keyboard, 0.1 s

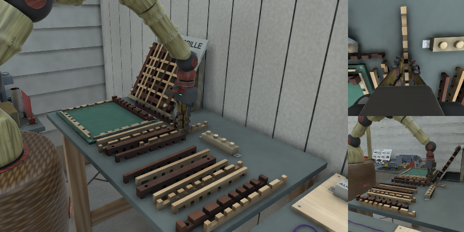R 54 506 1084, 0 100 -1, 62 -1 -79, 11. Base. Camera 1386, 1 39 92, 100 -2 0

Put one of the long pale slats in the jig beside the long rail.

> d1 r9 w1 x11
